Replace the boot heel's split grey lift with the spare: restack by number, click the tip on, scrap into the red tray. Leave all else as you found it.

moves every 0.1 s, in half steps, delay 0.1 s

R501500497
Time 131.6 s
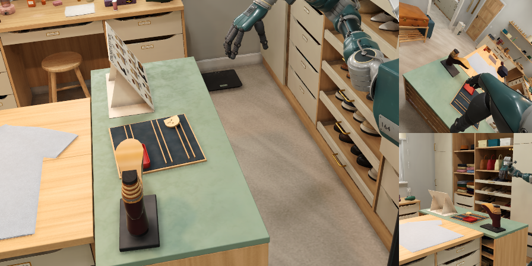C534 R527673609500600501410500456096t515488623i521606624m504606625r487607622l472604602e609662661

hold
Ri501500500r500489501l500498501
Ri502500500m501500500r500458494l502476507
Rm502500500r502437467l506446496
Rm502500500r503452448l507440467
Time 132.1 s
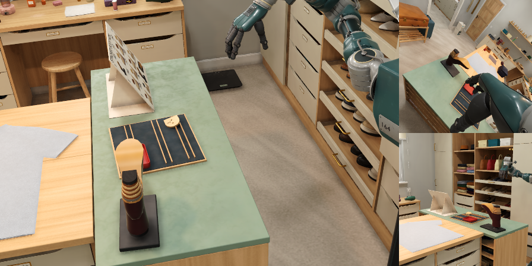C534 R527673609500600501410500456096t515488623i523605624m505606625r488560612l474574609e609662661

Ri501500500l505464455
Rr501497481l501491466
Rr500500496l500501485
Rr500500498l500501496
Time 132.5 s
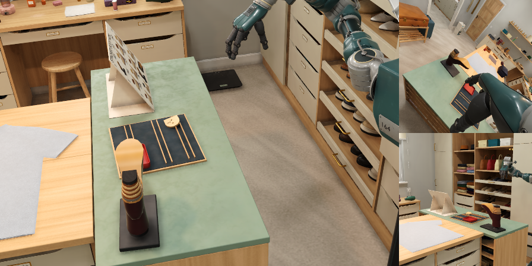C534 R527673609500600501410500456096t515488623i524605624m506606625r490539570l479538563e609662661

Rr500501496l500501498 B500498499
Rr500500498 B501492497
Rr500500498 B502483493
B504475490
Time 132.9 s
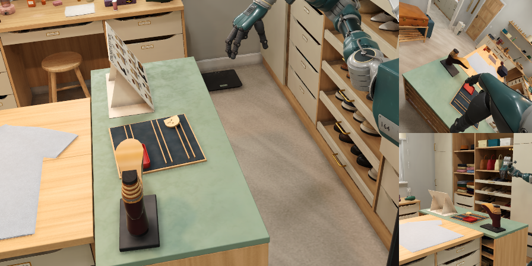C534 R527673611500600501410500456096t515488623i524605624m506606625r490540567l478539560e609662662

B504467487
R500500500 B505462485
B505458484
B506456483
